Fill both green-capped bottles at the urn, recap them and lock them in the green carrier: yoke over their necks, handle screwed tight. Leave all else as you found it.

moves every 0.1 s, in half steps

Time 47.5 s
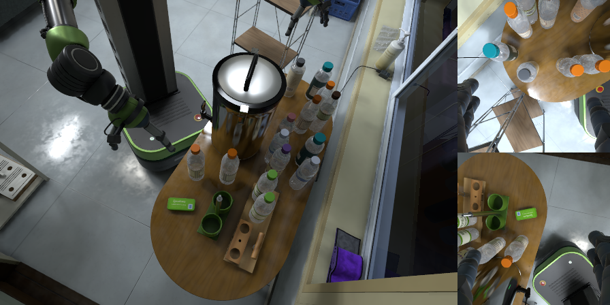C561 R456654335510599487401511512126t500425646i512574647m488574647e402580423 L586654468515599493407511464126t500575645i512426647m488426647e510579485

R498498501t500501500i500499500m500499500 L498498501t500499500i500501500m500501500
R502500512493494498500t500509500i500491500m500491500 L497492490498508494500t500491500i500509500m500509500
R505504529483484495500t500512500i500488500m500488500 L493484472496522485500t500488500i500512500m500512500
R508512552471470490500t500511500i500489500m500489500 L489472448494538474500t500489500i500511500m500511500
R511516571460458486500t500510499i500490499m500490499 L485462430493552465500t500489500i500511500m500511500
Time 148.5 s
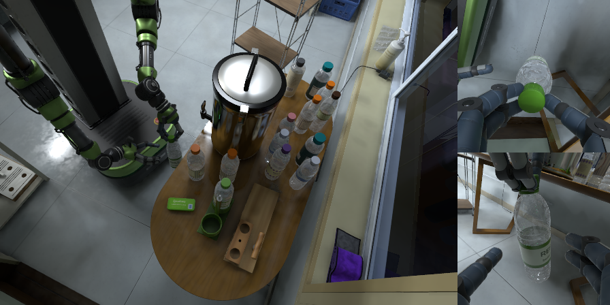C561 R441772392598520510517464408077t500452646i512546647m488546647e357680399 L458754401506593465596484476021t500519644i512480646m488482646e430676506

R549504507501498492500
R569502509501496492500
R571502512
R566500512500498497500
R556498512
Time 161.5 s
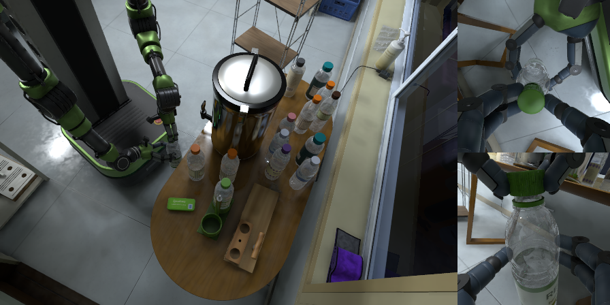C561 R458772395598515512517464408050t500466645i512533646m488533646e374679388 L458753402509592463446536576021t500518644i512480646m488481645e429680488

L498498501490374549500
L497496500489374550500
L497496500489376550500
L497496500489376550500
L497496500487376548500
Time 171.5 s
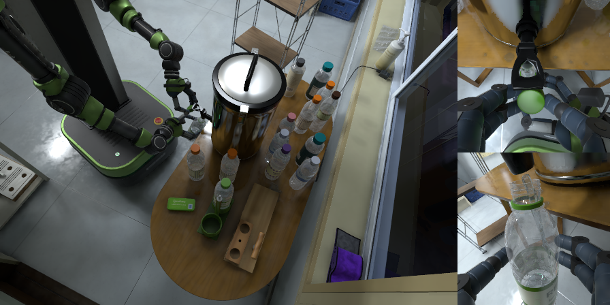C561 R485758422581543540533523408050t500466645i512533646m488533646e386677391 L478730425549582470448500415021t500518644i512480646m488481645e395666510

hold
hold
hold
hold
hold
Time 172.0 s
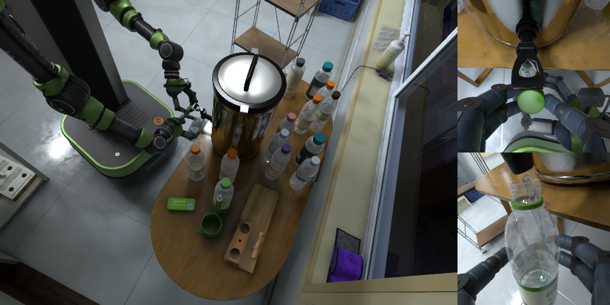C561 R485758422581543540533523408050t500466645i512533646m488533646e386677391 L478730425549582470448500415021t500518644i512480646m488481645e395666510

hold
hold
hold
hold
hold
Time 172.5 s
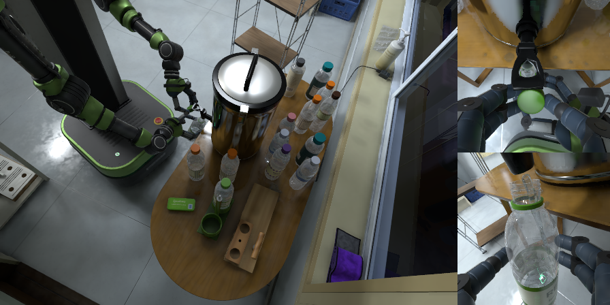C561 R485759422581543540533523408050t500466645i512533646m488533646e386677391 L478730425549582470448500415021t500518644i512480646m488481645e395666510

hold
hold
hold
hold
hold
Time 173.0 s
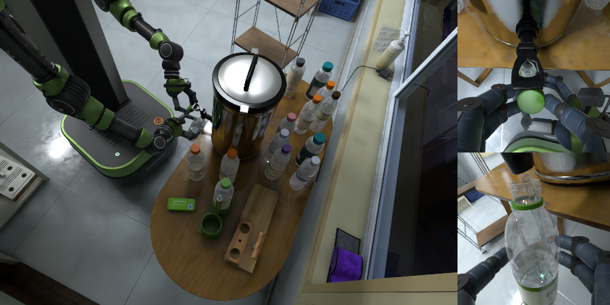C561 R485759422581543540533523408050t500466645i512533646m488533646e386677391 L478730425549582470448500415021t500518644i512480646m488481645e395666510

hold
hold
hold
hold
hold
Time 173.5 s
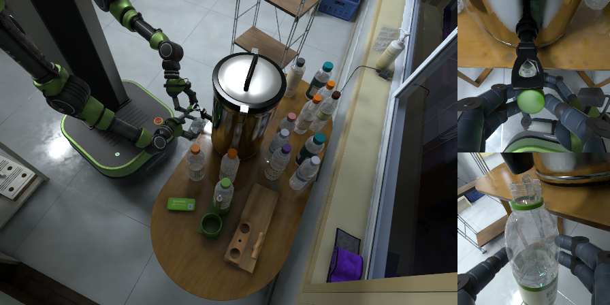C561 R485759422581543540533523408050t500466645i512533646m488533646e386677391 L478730425549582470448500415021t500518644i512480646m488481645e395666510

hold
hold
hold
hold
hold
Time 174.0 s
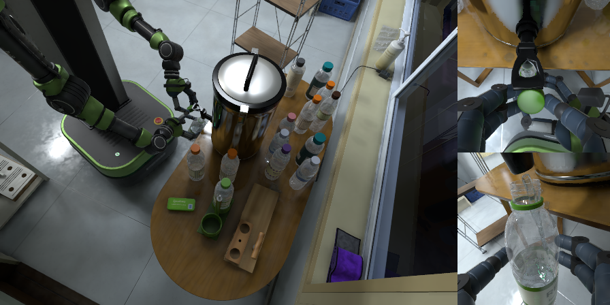C561 R485759422581543540533523408050t500466645i512533646m488533646e386677391 L478730425549582470448500415021t500518644i512480646m488481645e395666510

hold
hold
hold
hold
hold
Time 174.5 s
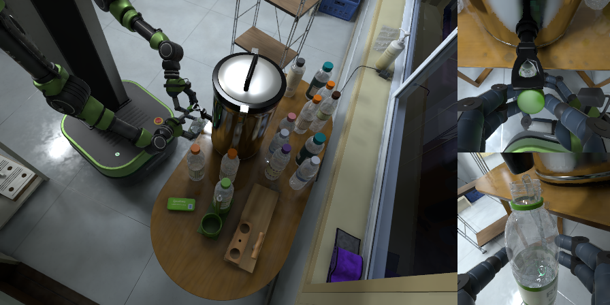C561 R485759422581543540533523408050t500466645i512533646m488533646e386677391 L478730425549582470448500415021t500518644i512480646m488481645e395666510

hold
hold
hold
hold
hold
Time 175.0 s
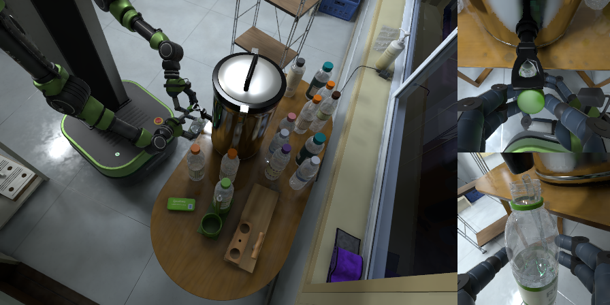C561 R485759422581543540533523408050t500466645i512533646m488533646e386677391 L478730425549582470448500415021t500518644i512480646m488481645e395666510

hold
hold
hold
hold
hold
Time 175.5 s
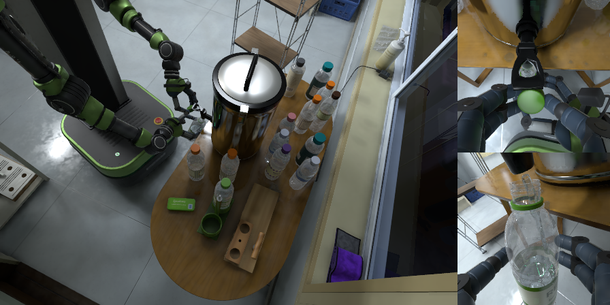C561 R485759422581543540533523408050t500466645i512533646m488533646e386677391 L478730425549582470448500415021t500518644i512480646m488481645e395666510

hold
hold
hold
hold
hold
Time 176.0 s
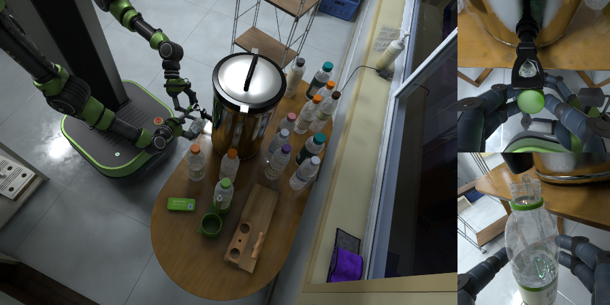C561 R485759422581543540533523408050t500466645i512533646m488533646e386677391 L478730425549582470448500415021t500518644i512480646m488481645e395666510

hold
hold
hold
hold
hold
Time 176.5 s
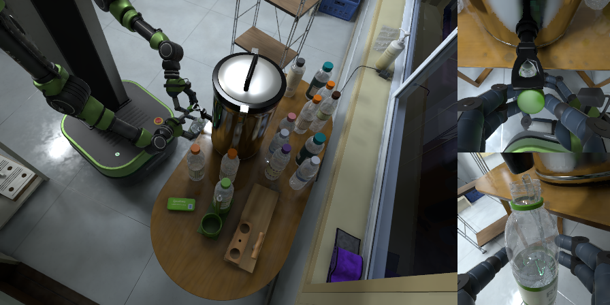C561 R485759422581543540533523408050t500466645i512533646m488533646e386677391 L478730425549582470448500415021t500518644i512480646m488481645e395666510

Rt500514498m500486496
Li500525489m500520492
hold
hold
hold
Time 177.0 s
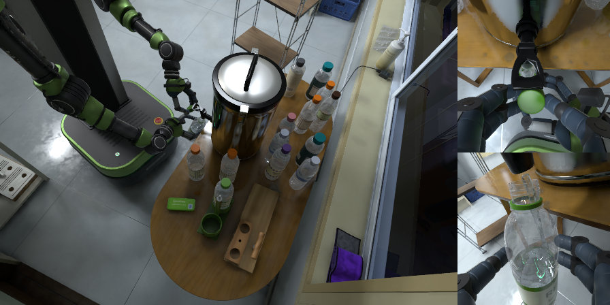C561 R485759422581543540533523408050t500465645i512533646m488533646e386677391 L478730425549582470448500415021t500519644i512480646m488481645e395666510

hold
hold
hold
hold
hold
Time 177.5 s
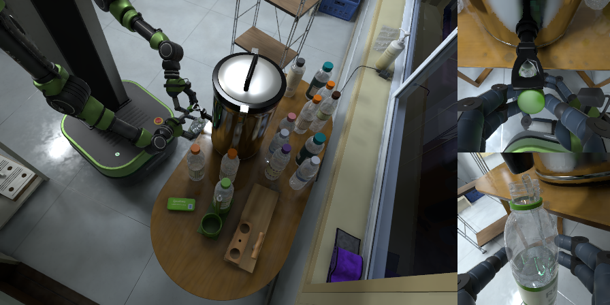C561 R485759422581543540533523408050t500465645i512533646m488533646e386677391 L478730425549582470448500415021t500519644i512480646m488481645e395666510

hold
hold
hold
hold
hold
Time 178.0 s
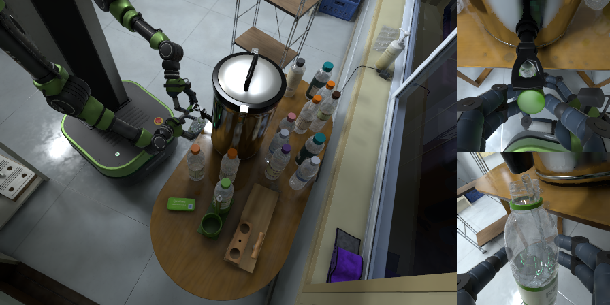C561 R485759422581543540533523408050t500465645i512533646m488533646e386677391 L478730425549582470448500415021t500519644i512480646m488481645e395666510

hold
Rt500518496i500487498m500487498
hold
hold
hold
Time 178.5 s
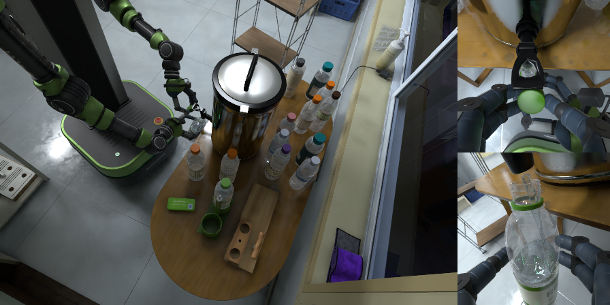C561 R485759422581543540533523408050t500466645i512533646m488534646e386677391 L478730425549582470448500415021t500519644i512480646m488481645e395666510

hold
hold
hold
hold
hold
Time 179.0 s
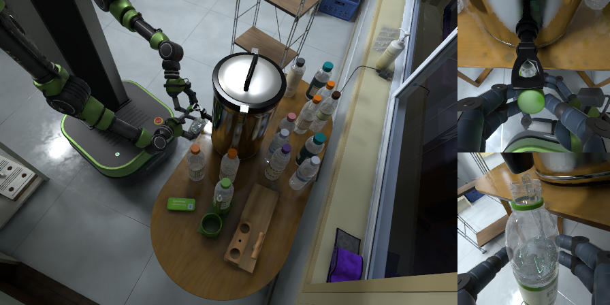C561 R485759422581543540533523408050t500466645i512533646m488534646e386677391 L478730425549582470448500415021t500519644i512480646m488481645e395666510

hold
hold
hold
hold
hold
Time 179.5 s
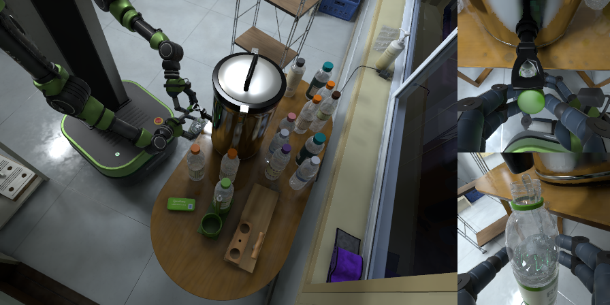C561 R485759422581543540533523408050t500466645i512533646m488534646e386677391 L478730425549582470448500415021t500519644i512480646m488481645e395666510

hold
hold
hold
hold
hold
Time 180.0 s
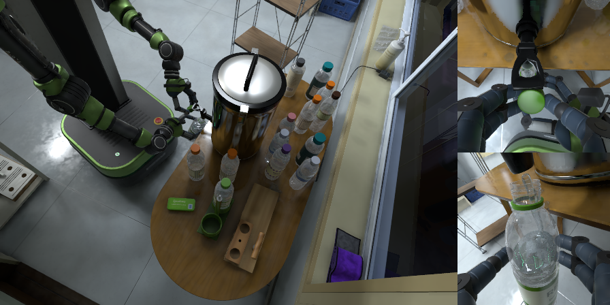C561 R485759422581543540533523408050t500466645i512533646m488534646e386677391 L478730425549582470448500415021t500519644i512480646m488481645e395666510

hold
hold
hold
hold
hold
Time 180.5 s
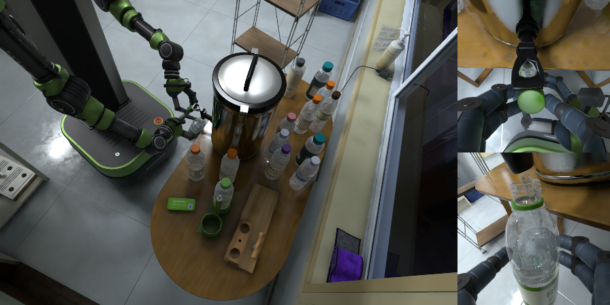C561 R485759422581543540533523408050t500466645i512533646m488534646e386677391 L478730425549582470448500415021t500519644i512480646m488481645e395666510

hold
hold
hold
hold
hold
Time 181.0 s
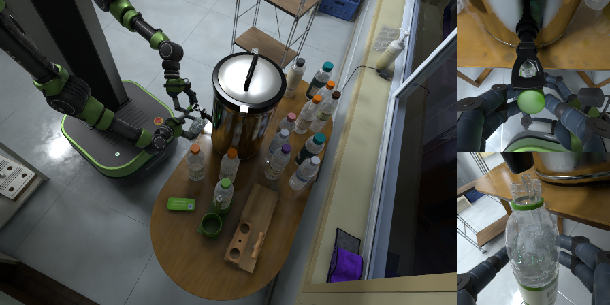C561 R485759422581543540533523408050t500466645i512533646m488534646e386677391 L478730425549582470448500415021t500519644i512480646m488481645e395666510

hold
hold
hold
hold
hold
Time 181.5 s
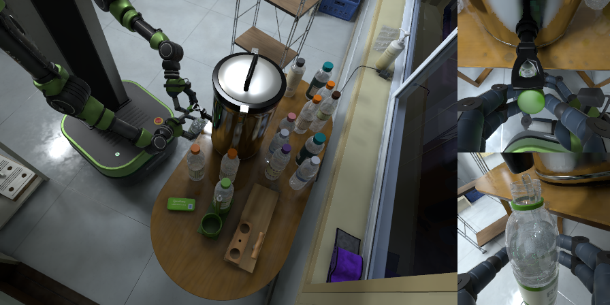C561 R485759422581543540533523408050t500466645i512533646m488534646e386677391 L478730425549582470448500415021t500519644i512480646m488481645e395666510

hold
hold
hold
hold
L499496498
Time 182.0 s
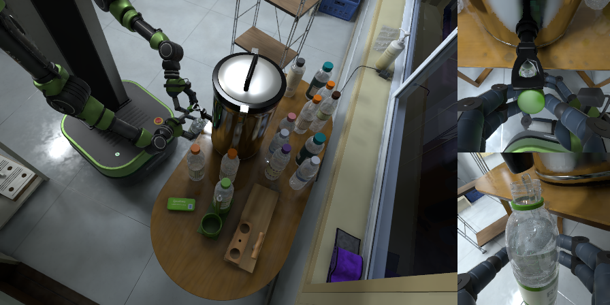C561 R485759422581543540533523408050t500466645i512533646m488534646e386677391 L478730425549582470448500415021t500519644i512480646m488481645e395666510

L499476496
L502456493
L507446492
L511448491
L518454491t500480492i500523490m500518493
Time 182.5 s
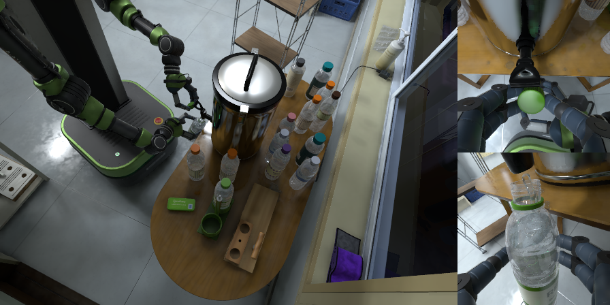C561 R485759422581543540533523408050t500466645i512534646m488534646e386677391 L479722423549582470448500415021t500519644i512480646m488481645e396667511

L524460488t500481493i500521491m500516494
L530468486
L532474485
L525482490
hold
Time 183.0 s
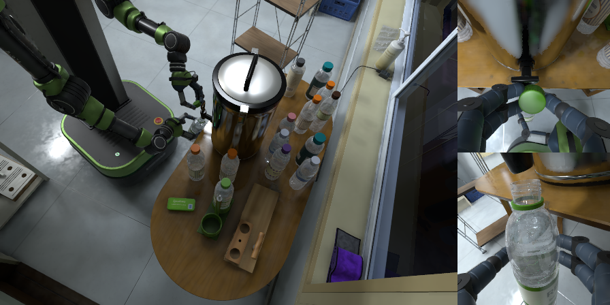C561 R485759422581543540533523408050t500466645i512534646m488534647e386677391 L485716421549582470448500415021t500520645i512481646m488482645e399670505

hold
hold
hold
hold
L497500500
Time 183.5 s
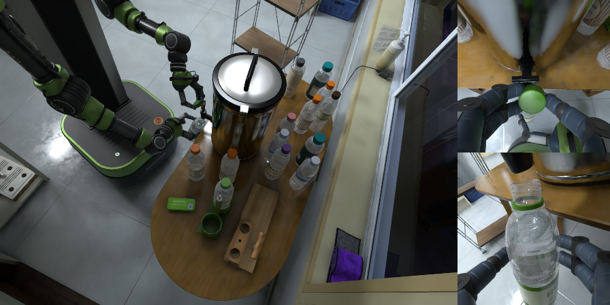C561 R485759422581543540533523408050t500466645i512534646m488534647e386677391 L486716421549582470448500415021t500520645i512481646m488482645e399670505

hold
hold
hold
hold
hold
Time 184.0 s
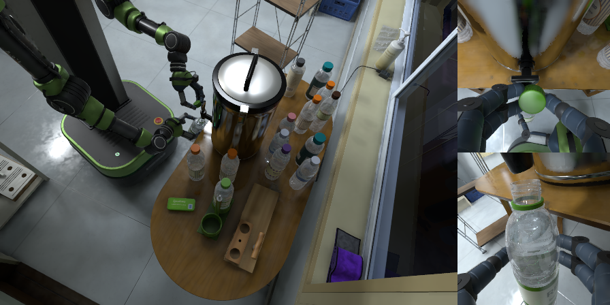C561 R485759422581543540533523408050t500466645i512534646m488534647e386677391 L485716420549582470448500415021t500520645i512481646m488482645e399670505

hold
hold
hold
hold
Lt500479491i500520492
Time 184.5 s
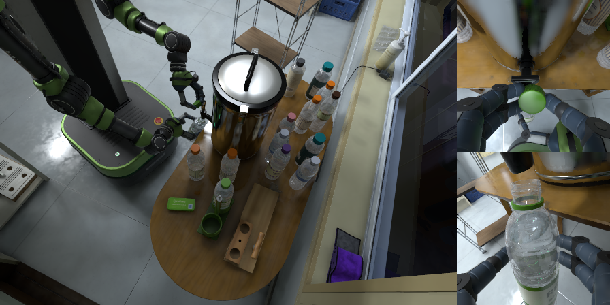C561 R485759422581543540533523408050t500466645i512534646m488534647e386677391 L485716420549582470448500415021t500520645i512481646m488482645e399670505

hold
hold
hold
hold
hold
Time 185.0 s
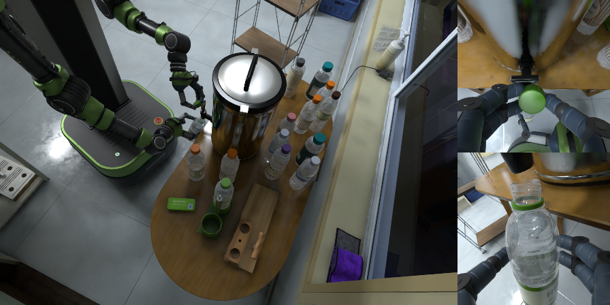C561 R485759422581543540533523408050t500466645i512534646m488534647e386677391 L485716420549582470448500415021t500519645i512481646m488482645e399670505

R483508504 L478496507498498501500
R468520505498500497500 L458498511498496504500
R455526492489502493500 L448510506494488512500
R454522475482504487500 L454524491492480519500
R456518458478506482500 L463536479490474526500
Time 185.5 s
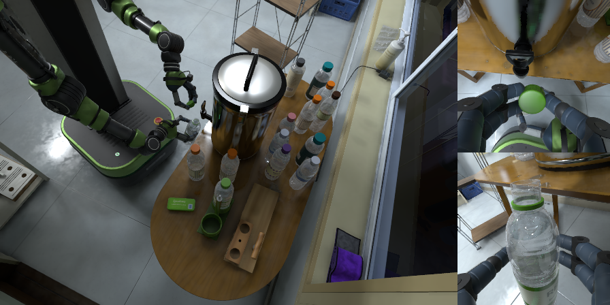C561 R478763420584541536533515407050t500466645i512534646m488534647e382678392 L478718421544585471455493411021t500519645i512481646m488482645e398667511

R457518452475508479500 L463542473488472530500
R456518451474508480500 L463544473487470531500
R456518451474508480500 L463544473487470531500t500478490m500516494
R456518451474508480500 L463542473487470531500
R456518451474508480500 L466542473487470531500t500476489i500521491m500517493
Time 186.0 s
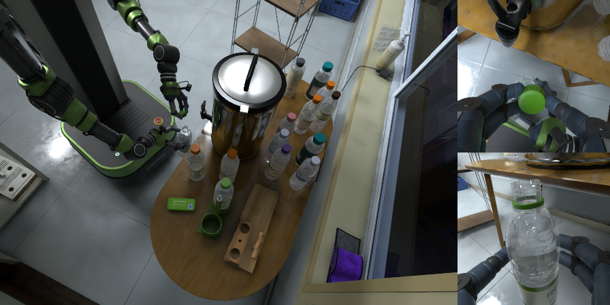C561 R469767409591534524528493404050t500466645i512534646m488534647e372680392 L470728415530591471479477405021t500519644i512481646m488482645e405668515

R457518450473508478500 L466544473488470530500t500477490
R456520451473508478500 L466544473488470530500t500476489i500523491m500519493
R457518450473508478500 L463544473488470530500
R460518453475508482500 L463544473487470531500
R465516459479506483500 L464544475487470531500
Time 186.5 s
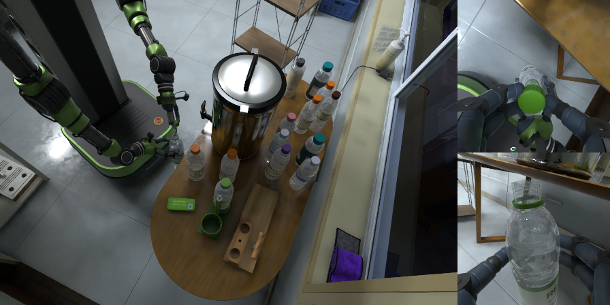C561 R460771398596523513520470407050t500466645i512533646m488534647e368680392 L462738409515594468507467406021t500519644i512481646m488482646e412670517

R472512468483506488500 L466546473488472530500
R483506482488504492500 L473546476490478523500
L483544478492486516500
L492530486496492508500
R500498500
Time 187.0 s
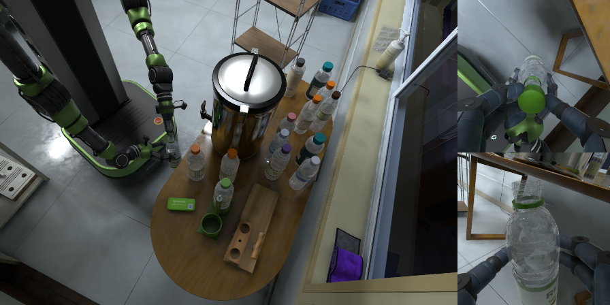C561 R457773395598519510516464408050t500466645i512533646m488533647e368680391 L457747404506593465525464410021t500519644i512481646m488482646e417672515

hold
hold
hold
hold
hold
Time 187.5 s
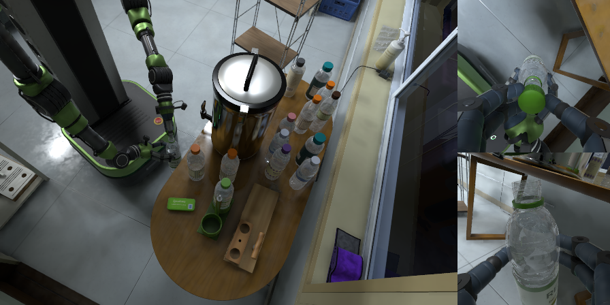C561 R457773395598520510516464408050t500466645i512533646m488533647e368680391 L457747404506593465525464410021t500519644i512481646m488482646e418672515

hold
hold
L501516492
L500532484500500497500
L501540482
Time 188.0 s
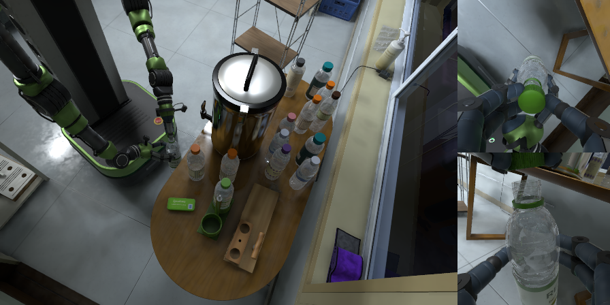C561 R457773395598520510516464408050t500466645i512533646m488533647e368680391 L458749403507593465525464410021t500519644i512481646m488482646e419673513

L502536486502502496500
L501524492502512493500
L500512497501524489500
L499502498502534486500
L497500500503540485500
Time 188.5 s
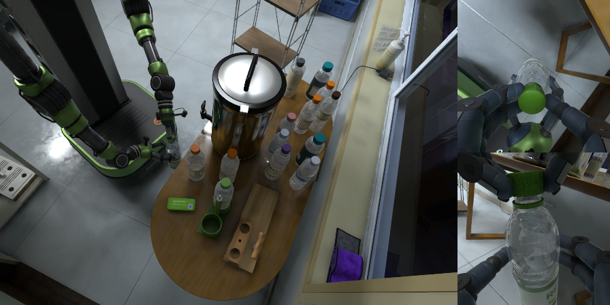C561 R457773395598520510516464408050t500466645i512533646m488533647e369680391 L458754402508593465513465407021t500519644i512481646m488482645e419674510

L498500497503542485500
L499500498503542485500
L499500498505562478500
L497500500507590467500
L496500498508614458500
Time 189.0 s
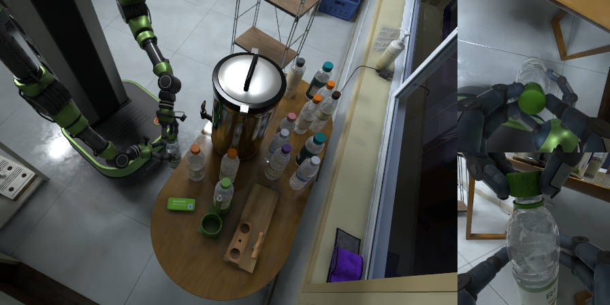C561 R457773395598520510516464408050t500466645i512533646m488533647e369680391 L458754401509594466461472412021t500519644i512481646m488482645e417675505

L496502498509624454500
L497502500512628454500
L498502501512628454500
L497502502512628454500
L498502504512628454500
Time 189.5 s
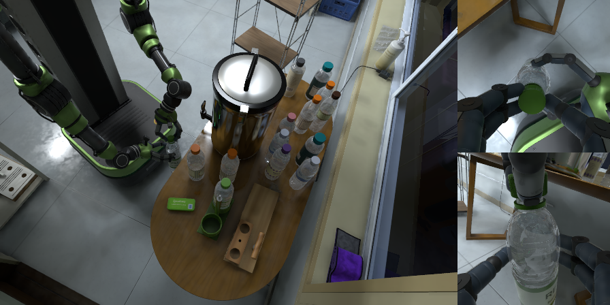C561 R457773395598520510516464408050t500466645i512534646m488533647e369680391 L457754402509593464402503481021t500519644i512481646m488482645e422678495

L498502504514628453500
L500500503515628455500
L500500503515628455500
L500500503514628453500
L500502503514628453500
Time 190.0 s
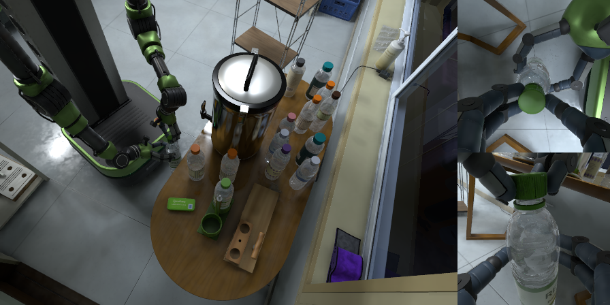C561 R457773395598519510516464408050t500466645i512534646m488533647e368680391 L457754402509593464433532567021t500519644i512481646m488482645e429680487

L500500503514628453500
L501500502515628452500
L502500503514628450500
L501500502513626452500
L500500503513626452500
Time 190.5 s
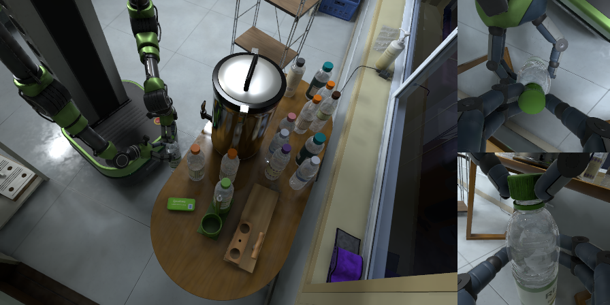C561 R457773395598519510516464408050t500466645i512533646m488533647e368680391 L458754402508593464526532591021t500519644i512481646m488482645e431680488

L501500502513626452500
L501500502513628452500
L501500502511628450500
L501498502511628450500
L500498500511628450500
